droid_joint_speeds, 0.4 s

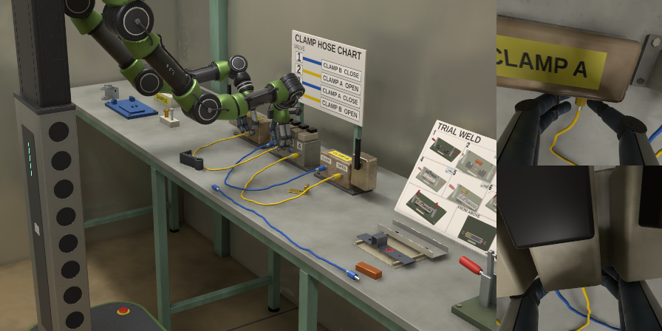R joints 0 32 66 40 -95 98, 661 -148 63, -1 0 -100, -5 -100 0, 21, tips 0 -20 144, 12 18 147, -12 18 146. L joints -10 32 67 39 -88 105, 657 54 63, 1 0 -100, 6 -100 0, 21, tips 0 20 145, 12 -18 146, -12 -19 146. Torso joints 680. Base. Camera -827 -2383 976, 49 80 -35, 85 -52 0

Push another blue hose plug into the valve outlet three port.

[0.09, -0.39, 0.81, 0.02, 0.10, 0.43, 0.77, 0.000, 0.000, 0.000, 0.000, -0.002, 0.000, 0.000, 0.000, 0.000, 0.12, -0.43, 0.88, -0.05, 0.03, 0.43, 0.77, 0.000, 0.002, 0.000, 0.000, -0.002, 0.000, 0.000, 0.000, 0.000, 0.000, -0.002, 0.000, -0.001]
